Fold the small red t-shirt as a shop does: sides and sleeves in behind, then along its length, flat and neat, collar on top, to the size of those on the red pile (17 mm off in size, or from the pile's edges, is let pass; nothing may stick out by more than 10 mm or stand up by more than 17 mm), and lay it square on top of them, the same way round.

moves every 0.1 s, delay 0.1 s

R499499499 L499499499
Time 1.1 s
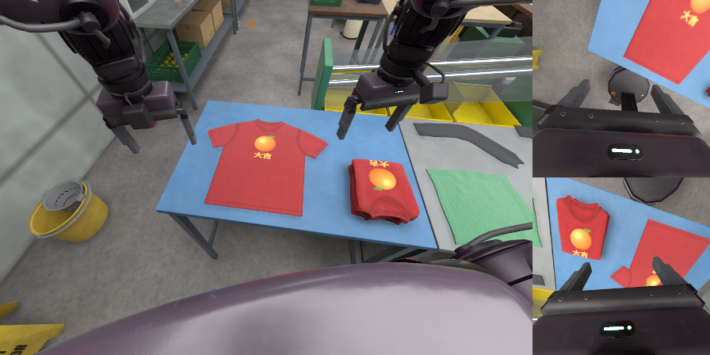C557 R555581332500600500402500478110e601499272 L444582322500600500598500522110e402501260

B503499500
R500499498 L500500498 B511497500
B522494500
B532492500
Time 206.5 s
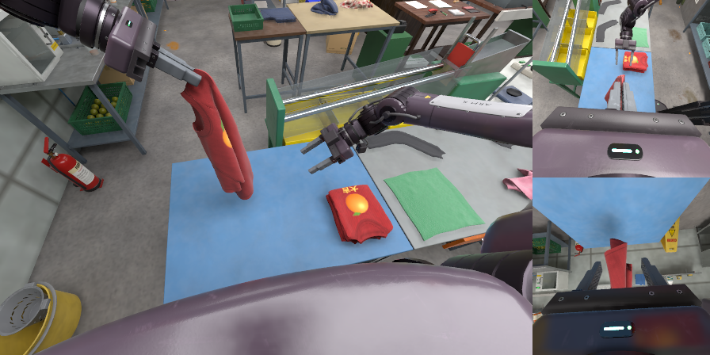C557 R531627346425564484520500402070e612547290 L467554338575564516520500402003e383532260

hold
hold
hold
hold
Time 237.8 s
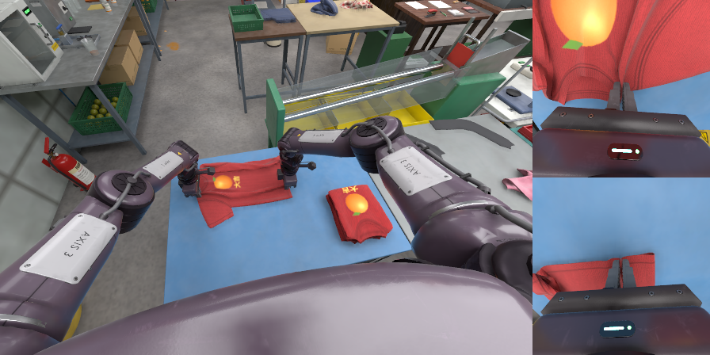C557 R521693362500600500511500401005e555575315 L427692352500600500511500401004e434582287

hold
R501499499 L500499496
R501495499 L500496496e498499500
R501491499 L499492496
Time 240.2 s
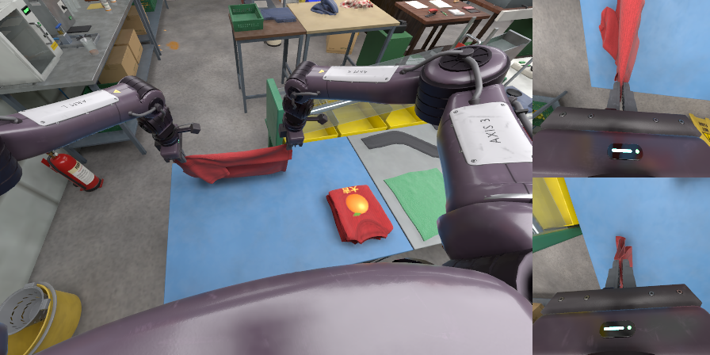C557 R520639378497598519516519403005e572543316 L425639362497598518517518403004e403546282

R497467520506498501500 L498468512506498501500
R497468520505498501500 L499469511506497501500e504486501
R496469518505497501500e490487500 L499469510505497501500
R497470516505498501500 L499470509505498501500
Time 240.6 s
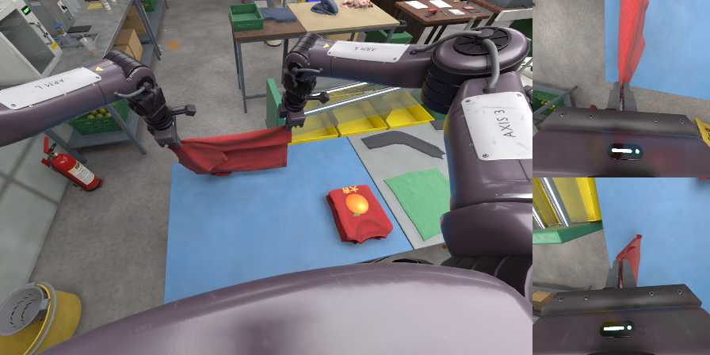C557 R518625388494596526520527406005e571536315 L424625368494596527520527406004e403539281

R498471516505498501500 L499471508504498501500
R498472513504498501500 L498472507504498501500
R498473511504498501500 L499473507504498501500
R498475509 L499476505
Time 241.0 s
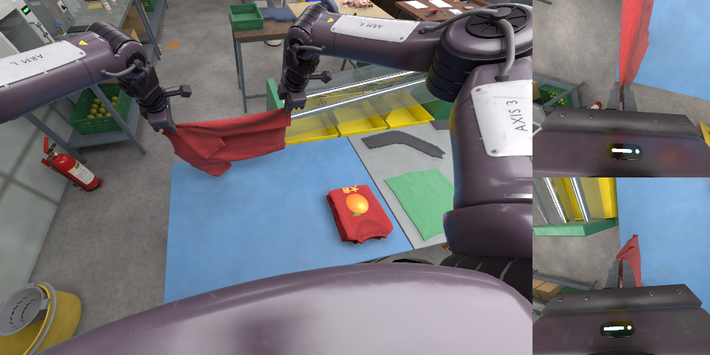C557 R517612395492594533522534408005e569532314 L423612372492594533522534408004e403534280

R499477507502499500500 L500477504502499501500
R499478506502499500500 L500478502502499501500
R499480504502499500500 L500480501502499500500
R499482502 L500482501
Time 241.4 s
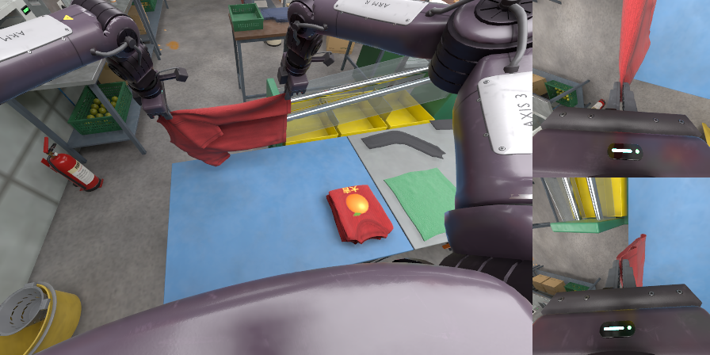C557 R517603399491593535524536410005e567528314 L423603374491593535524536410004e404530280

R500484501501500501500 L499484500
R500486500 L500486499501500501500
R501488499 L500488499
R500490499 L500490498
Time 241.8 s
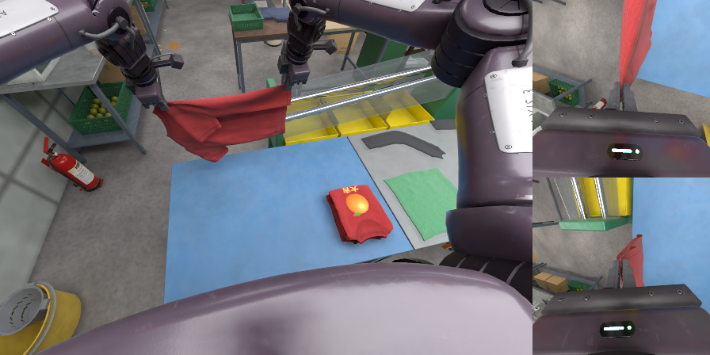C557 R516596400490593536524538410005e567526313 L423596375490593536524538410004e405528280

R500492498 L500492498
hold
L500498498
hold
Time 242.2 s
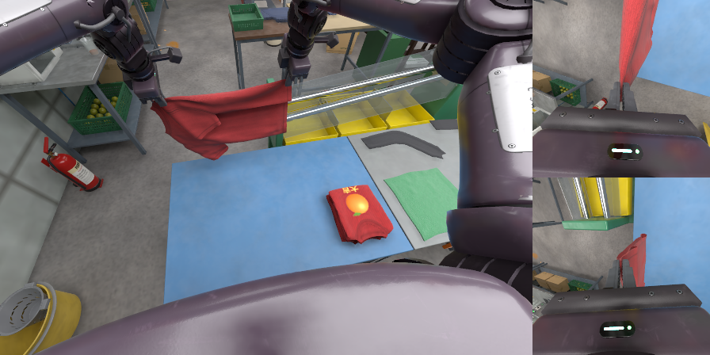C557 R516594400490593536524538410005e567525313 L423594375490593536524538410004e405527279

hold
hold
hold
hold
R500499497
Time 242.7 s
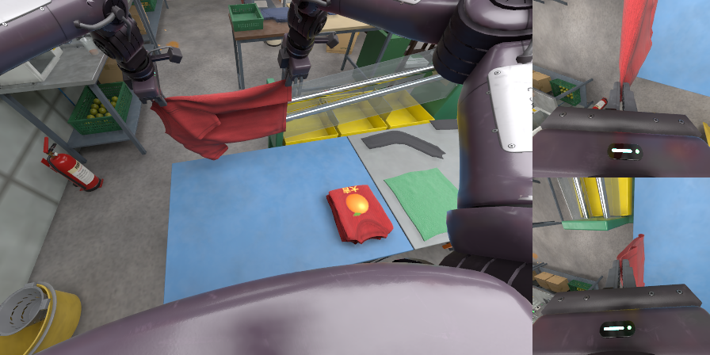C557 R516594400490593536524538410005e567525313 L423594375490593536524538410004e405527279

hold
hold
hold
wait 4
R501504498 L500505497
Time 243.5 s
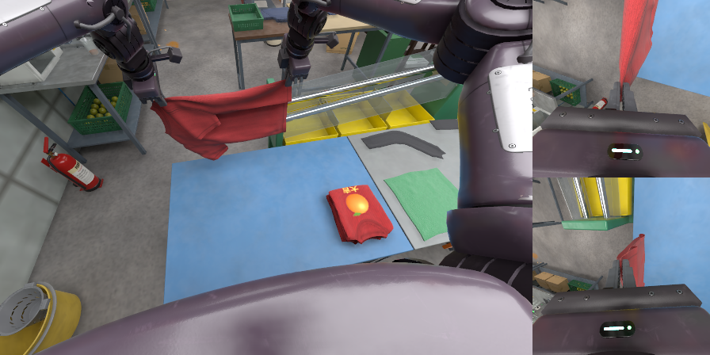C557 R516594400490593536524538410005e567525313 L423594375490593536524538410004e405527279

R501510497 L501510497
R501514497e497505502 L500513497e502505503
R501514496501500500500 L500514496e500505502
R501514495 L501516495501500500500e498507501
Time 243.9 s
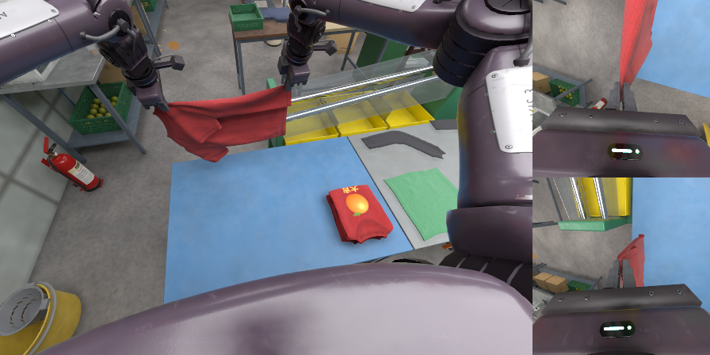C557 R516600399490593537524538411005e568527313 L423600374490593536524538410004e404529279

R502516494501500500500 L501516493502500500500
R503517493502500500500 L501516492502500500500
R503517491502500501500 L501516492502500500500
R503517488502500501500 L502517489502500501500
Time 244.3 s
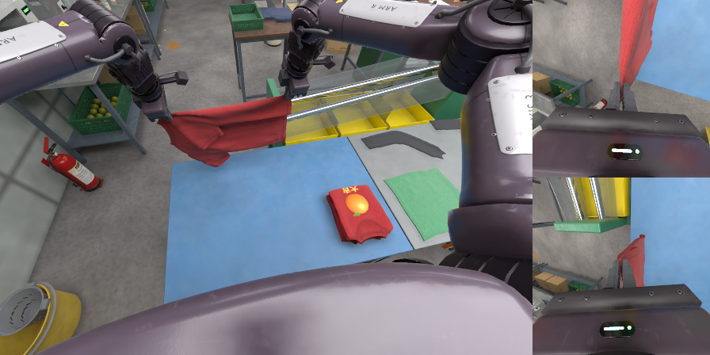C557 R517607397490592539524540411005e573530313 L424607372490592539524540411004e400532278

R504517486503500501500 L503517485502500501500
R505517483503500501500 L505517482503500501500
R505516480503500501500 L505518479503500501500
R506517477 L505518477503500500500
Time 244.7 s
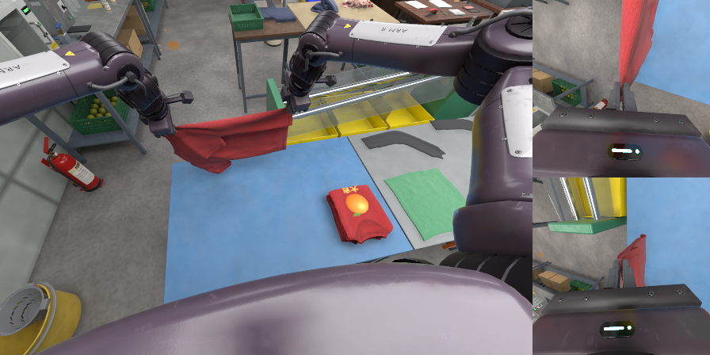C557 R519615390488590543523544413005e581534311 L426615365488590542523544413004e394535274

R506519477502500500500 L505518477502500500500
R506520478503500500500 L505520478502500501500
R505521478503500501500e511507496 L506521478502500501500
R506522478502500501500 L506521478502500500500
